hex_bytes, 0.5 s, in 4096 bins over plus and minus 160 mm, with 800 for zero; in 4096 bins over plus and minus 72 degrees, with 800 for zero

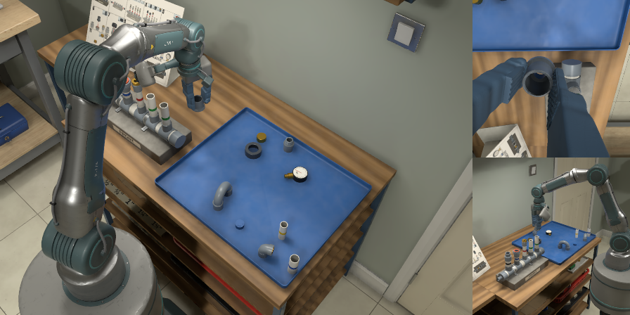R -120 984 1004, 1 100 0, -86 1 -51, 31. Base. Camera 1209, 1 78 63, 100 -1 0

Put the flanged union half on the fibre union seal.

32CB046038037F9811FFF800800800
